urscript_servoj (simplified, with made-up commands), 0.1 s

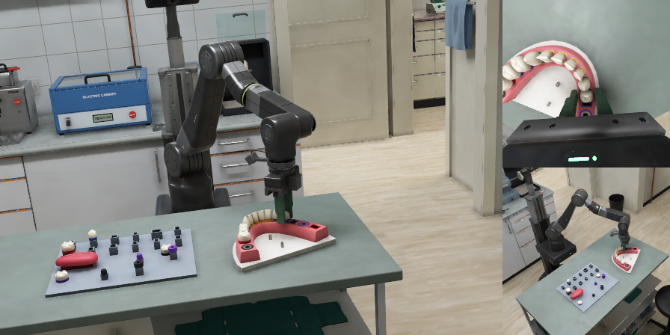R joints -29 45 59 0 76 153, 621 239 935, -1 -1 -100, -83 55 0, 32. Torso joints 377. Base. Camera 2191 45 1567, -95 7 -30, 10 99 -8
servoj([-0.5104, 0.7876, 1.0316, -0.0031, 1.3289, 2.6679])
rq_move(180)
set_torso([0.377])
set_base([0.000, 0.000, 0.0000])

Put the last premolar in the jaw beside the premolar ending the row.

servoj([-0.5105, 0.7836, 1.0265, -0.0034, 1.3376, 2.6679])
set_base([0.000, 0.000, 0.0005])
